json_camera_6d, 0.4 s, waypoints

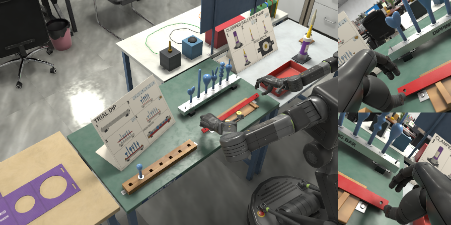R 522 -128 1939, -31 50 81, -60 -76 24, 34, tips 15 23 124, 23 71 126, 6 72 125, -10 40 66, -21 39 60. L 202 67 1763, -11 38 92, 62 75 -23, 34, tips 15 -22 124, 24 -71 125, 6 -71 125, -10 -40 66, -22 -39 59. Base. Camera 1376, -3 -70 -71
{"right": {"position": [0.522, -0.128, 1.939], "rotation": [-0.740, 0.413, -0.530, -0.599, -0.764, 0.240], "gripper": 0.034, "thumb": [0.015, 0.023, 0.124], "index": [0.023, 0.071, 0.126], "middle": [0.006, 0.072, 0.125], "ring": [-0.010, 0.040, 0.066], "little": [-0.021, 0.039, 0.060]}, "left": {"position": [0.202, 0.067, 1.763], "rotation": [0.779, -0.539, 0.319, 0.616, 0.752, -0.235], "gripper": 0.034, "thumb": [0.015, -0.022, 0.124], "index": [0.024, -0.071, 0.125], "middle": [0.006, -0.071, 0.125], "ring": [-0.010, -0.040, 0.066], "little": [-0.022, -0.039, 0.059]}, "base": [0.000, 0.000, 0.000]}

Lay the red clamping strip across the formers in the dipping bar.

{"right": {"position": [0.522, -0.125, 1.941], "rotation": [-0.742, 0.410, -0.531, -0.597, -0.764, 0.246], "gripper": 0.033, "thumb": [0.015, 0.023, 0.125], "index": [0.023, 0.071, 0.126], "middle": [0.006, 0.072, 0.125], "ring": [-0.010, 0.040, 0.066], "little": [-0.021, 0.039, 0.059]}, "left": {"position": [0.199, 0.070, 1.760], "rotation": [0.791, -0.520, 0.322, 0.600, 0.761, -0.248], "gripper": 0.034, "thumb": [0.015, -0.022, 0.124], "index": [0.024, -0.072, 0.125], "middle": [0.006, -0.071, 0.125], "ring": [-0.010, -0.040, 0.066], "little": [-0.021, -0.039, 0.060]}, "base": [0.000, 0.000, 0.000]}
